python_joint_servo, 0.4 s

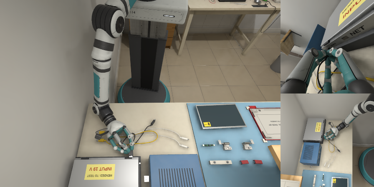R joints 15 96 61 112 72 43, 742 51 850, 65 74 -15, -38 14 -92, 9, tips 0 -12 146, 11 -5 146, 7 9 146, -5 12 146, -15 -5 147. Torso joints 860. Base. Camera 878 130 1525, -55 -11 -82, -20 98 0
arm.servo_j([0.256, 1.682, 1.071, 1.952, 1.254, 0.750])
arm.gripper.move(0.009)
arm.move_thumb(0.000, -0.012, 0.146)
arm.move_index(0.011, -0.005, 0.146)
arm.move_middle(0.007, 0.009, 0.146)
arm.move_ring(-0.005, 0.012, 0.146)
arm.move_little(-0.015, -0.005, 0.147)
torso.move(0.860)
base.move(0.000, 0.000, 0.000)

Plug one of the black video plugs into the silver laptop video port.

arm.servo_j([0.250, 1.699, 1.040, 1.957, 1.248, 0.763])
arm.gripper.move(0.000)
arm.move_thumb(0.000, 0.001, 0.139)
arm.move_index(-0.006, 0.002, 0.135)
arm.move_middle(-0.004, -0.005, 0.135)
arm.move_ring(0.004, -0.006, 0.134)
arm.move_little(0.006, 0.002, 0.134)
